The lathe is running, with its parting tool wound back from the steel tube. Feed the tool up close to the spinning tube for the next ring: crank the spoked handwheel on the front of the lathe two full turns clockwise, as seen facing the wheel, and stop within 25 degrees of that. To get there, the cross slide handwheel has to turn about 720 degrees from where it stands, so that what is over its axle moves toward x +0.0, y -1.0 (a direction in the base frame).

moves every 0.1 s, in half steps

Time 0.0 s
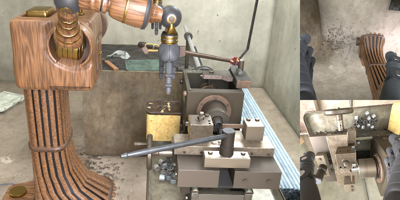C523 R520619566500600500502500600126t500425645i523574647m500574647r477574647e435547567 L515618784500600499498499400126t500576645i523426647m500426647r477426647e436531802

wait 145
R500498500 L500498500
R500492500e500492500 L500492500e500492500
R500480500e500480500 L500480500e500480500
R498466499e500468500 L498466499e500468500
R497456501e499460502 L497456501e498460499
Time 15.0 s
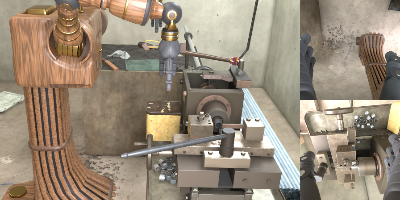C523 R520614566500600500502500600126t500425645i523574647m500574647r477574647e435543567 L515614784500600499498499400126t500576645i523426647m500426647r477426647e436527802

R497446501e498454504 L497446501e497456497
R500450500e499456502 L500452500e499456497
R500458500e500458500 L500458500e500458500
R500462500e501460498 L500460500e502460501
R500460500e500460500 L500460500e500460500
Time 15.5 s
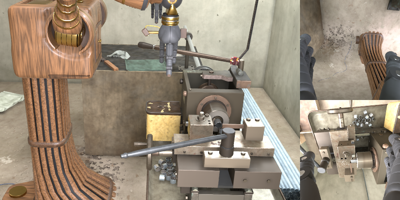C523 R520602566500600500502500600126t500425645i523574647m500574647r477574647e435531567 L514601784500600499498499400126t500576645i523426647m500426647r477426647e435515801

R500458500e500460500 L500460500e500460500
R500458500e500460500 L500460500e500460500
R497460501e500460500 L500460500e500460500
R497460501e500460500 L500458500e500460500
R500460500e500460500 L500458500e500460500
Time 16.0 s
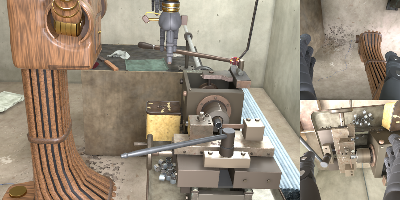C523 R520591566500600500502500600126t500425645i523574647m500574647r477574647e435520567 L515590784500600499498499400126t500576645i523426647m500426647r477426647e435504801

R500460500e500460500 L500460500e499460502
R500460500e500460500 L498462499e499460502
R500466500e501462498 L498466499e503462503
R500476500e500470494 L499476502e504468506
hold
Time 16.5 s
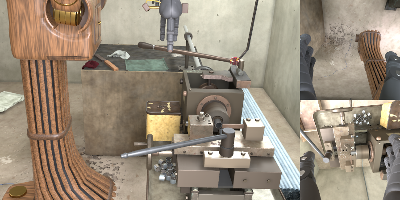C523 R520581566500600500502500600126t500425645i523574647m500574647r477574647e435510567 L515581784500600499498499400126t500576645i523426647m500426647r477426647e436494802

hold
hold
hold
L498498499
hold
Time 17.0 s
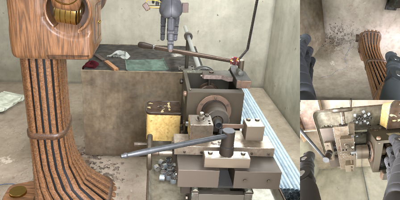C523 R520581566500600500502500600126t500425645i523574647m500574647r477574647e435510567 L515581784500600499498499400126t500576645i523426647m500426647r477426647e436493802

hold
hold
hold
hold
hold
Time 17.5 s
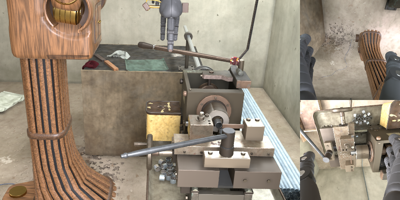C523 R520581566500600500502500600126t500425645i523574647m500574647r477574647e435510567 L515581784500600499498499400126t500576645i523426647m500426647r477426647e436493802

hold
hold
hold
hold
hold
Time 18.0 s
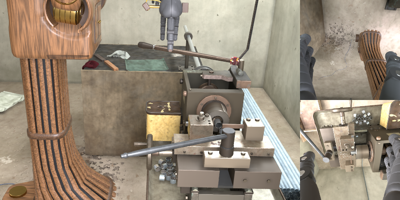C523 R520581566500600500502500600126t500425645i523574647m500574647r477574647e435510567 L515581784500600499498499400126t500576645i523426647m500426647r477426647e436493802

hold
hold
hold
hold
hold
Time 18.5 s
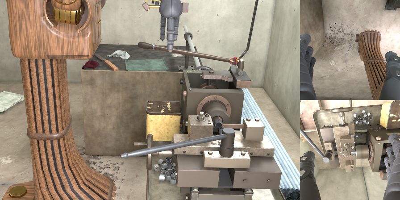C523 R520581566500600500502500600126t500425645i523574647m500574647r477574647e435510567 L515581784500600499498499400126t500576645i523426647m500426647r477426647e436493802

hold
hold
hold
hold
hold
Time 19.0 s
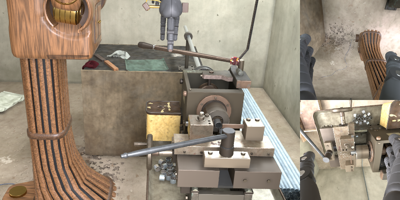C523 R520581566500600500502500600126t500425645i523574647m500574647r477574647e435510567 L515581784500600499498499400126t500576645i523426647m500426647r477426647e436493802

hold
hold
hold
hold
hold
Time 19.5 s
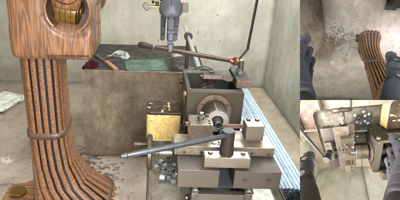C523 R520581566500600500502500600126t500425645i523574647m500574647r477574647e435510567 L515581784500600499498499400126t500576645i523426647m500426647r477426647e436493802

hold
hold
hold
hold
hold
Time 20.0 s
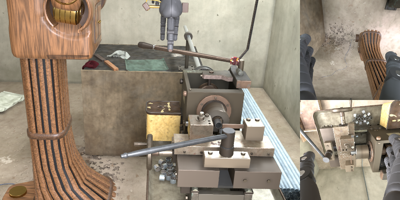C523 R520581566500600500502500600126t500425645i523574647m500574647r477574647e435510567 L515581784500600499498499400126t500576645i523426647m500426647r477426647e436493802

hold
hold
hold
hold
hold
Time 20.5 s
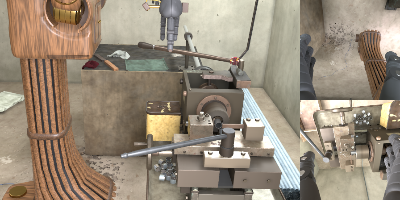C523 R520581566500600500502500600126t500425645i523574647m500574647r477574647e435510567 L515581784500600499498499400126t500576645i523426647m500426647r477426647e436493802

hold
hold
hold
hold
hold
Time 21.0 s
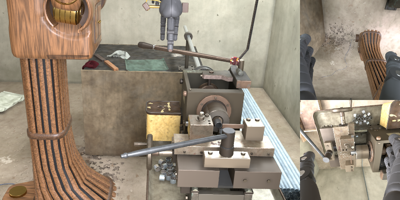C523 R520581566500600500502500600126t500425645i523574647m500574647r477574647e435510567 L515581784500600499498499400126t500576645i523426647m500426647r477426647e436493802

hold
hold
hold
hold
hold
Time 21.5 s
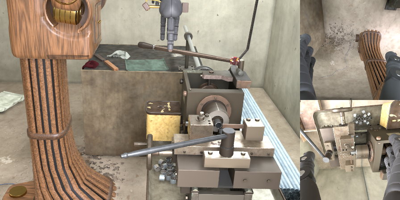C523 R520581566500600500502500600126t500425645i523574647m500574647r477574647e435510567 L515581784500600499498499400126t500576645i523426647m500426647r477426647e436493802

hold
hold
hold
hold
hold
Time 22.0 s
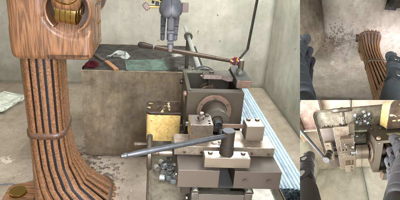C523 R520581566500600500502500600126t500425645i523574647m500574647r477574647e435510567 L515581784500600499498499400126t500576645i523426647m500426647r477426647e436493802

hold
hold
hold
hold
hold
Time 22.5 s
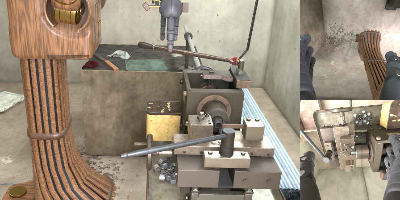C523 R520581566500600500502500600126t500425645i523574647m500574647r477574647e435510567 L515581784500600499498499400126t500576645i523426647m500426647r477426647e436493802

hold
hold
hold
hold
hold
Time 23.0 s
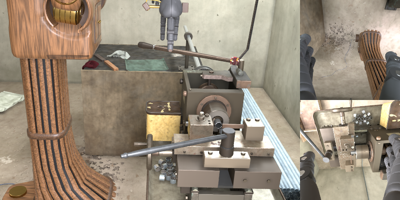C523 R520581566500600500502500600126t500425645i523574647m500574647r477574647e435510567 L515581784500600499498499400126t500576645i523426647m500426647r477426647e436493802

hold
hold
hold
hold
hold
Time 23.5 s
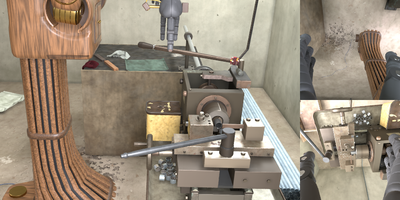C523 R520581566500600500502500600126t500425645i523574647m500574647r477574647e435510567 L515581784500600499498499400126t500576645i523426647m500426647r477426647e436493802

hold
hold
hold
hold
hold
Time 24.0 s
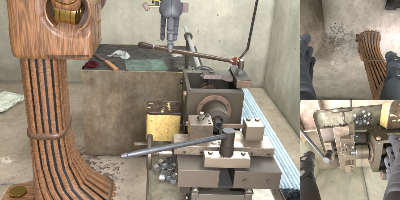C523 R520581566500600500502500600126t500425645i523574647m500574647r477574647e435510567 L515581784500600499498499400126t500576645i523426647m500426647r477426647e436493802

hold
hold
hold
hold
hold
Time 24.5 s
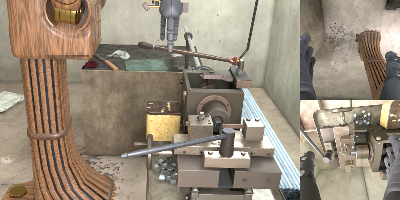C523 R520581566500600500502500600126t500425645i523574647m500574647r477574647e435510567 L515581784500600499498499400126t500576645i523426647m500426647r477426647e436493802

hold
hold
hold
hold
hold
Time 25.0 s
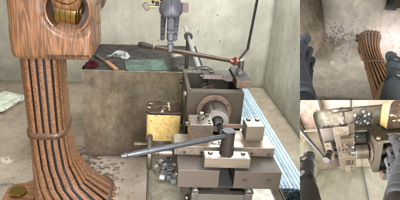C523 R520581566500600500502500600126t500425645i523574647m500574647r477574647e435510567 L515581784500600499498499400126t500576645i523426647m500426647r477426647e436493802

hold
hold
hold
hold
hold
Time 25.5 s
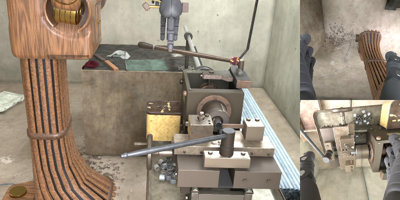C523 R520581566500600500502500600126t500425645i523574647m500574647r477574647e435510567 L515581784500600499498499400126t500576645i523426647m500426647r477426647e436493802

hold
hold
hold
hold
hold
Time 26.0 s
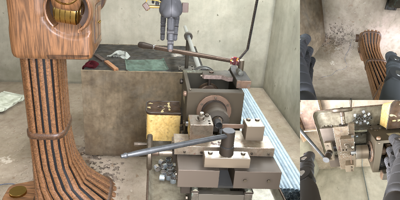C523 R520581566500600500502500600126t500425645i523574647m500574647r477574647e435510567 L515581784500600499498499400126t500576645i523426647m500426647r477426647e436493802

hold
hold
hold
hold
hold
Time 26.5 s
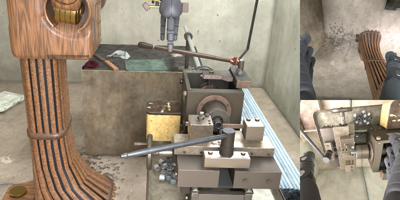C523 R520581566500600500502500600126t500425645i523574647m500574647r477574647e435510567 L515581784500600499498499400126t500576645i523426647m500426647r477426647e436493802

hold
hold
hold
hold
hold
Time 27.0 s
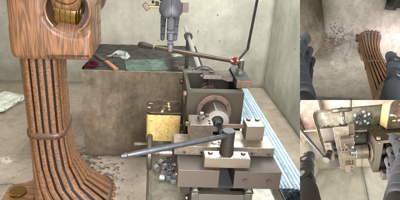C523 R520581566500600500502500600126t500425645i523574647m500574647r477574647e435510567 L515581784500600499498499400126t500576645i523426647m500426647r477426647e436493802

hold
hold
hold
hold
hold
